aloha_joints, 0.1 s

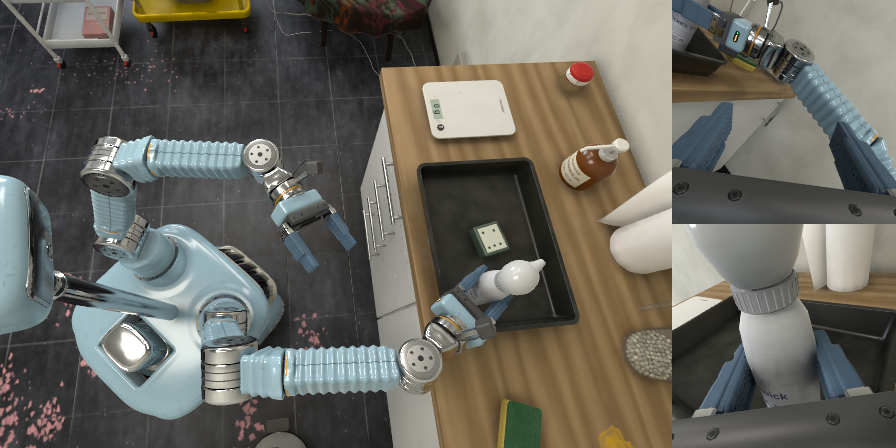R joints 49 -6 3 77 53 41 110, 482 -600 1016, 97 -17 -20, -17 -98 0, 55. L joints -55 31 -3 71 75 51 125, 326 -328 1039, -24 -97 -3, -85 20 49, 94. Torso joints 238. Camera 186 -409 1672, 28 16 -95, 64 -77 6
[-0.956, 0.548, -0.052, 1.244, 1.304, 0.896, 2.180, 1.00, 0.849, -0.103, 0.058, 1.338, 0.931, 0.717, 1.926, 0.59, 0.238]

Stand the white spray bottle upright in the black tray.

[-0.956, 0.548, -0.052, 1.245, 1.304, 0.895, 2.179, 1.00, 0.846, -0.107, 0.048, 1.371, 0.962, 0.706, 1.886, 0.86, 0.238]
